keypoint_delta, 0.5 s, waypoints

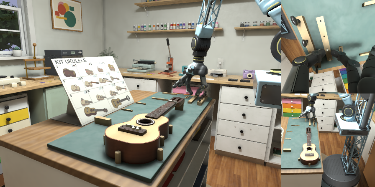R 320 245 1141, -5 100 5, -73 -7 68, 15, tips 0 -20 176, 30 125 157, 0 18 178, -30 123 158. Base. Camera 307, 0 22 98, 100 -1 0

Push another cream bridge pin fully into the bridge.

R500515498495500503502500498t500500500i500500500m500499500r500501499 B500500500
